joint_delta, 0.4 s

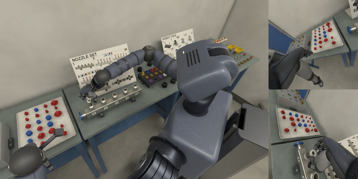R joints 96 16 -94 94 62 -69 65, 571 53 131, 0 0 -100, 94 33 0, 12, tips 17 28 106, 18 65 108, 6 45 65, -10 41 58, -21 41 52. L joints 23 64 4 121 63 -93 26, 471 389 168, 0 0 -100, -100 0 0, 96, tips 15 12 123, 21 -106 124, 4 -106 125, -13 -107 122, -28 -104 102. Torso joints 645. Base. Camera 56 359 761, 39 -60 -70, -83 -56 1

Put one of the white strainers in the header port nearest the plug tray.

R483500492501480509508488t500502499i501496498m500499501r500500500l501499501 B500500500
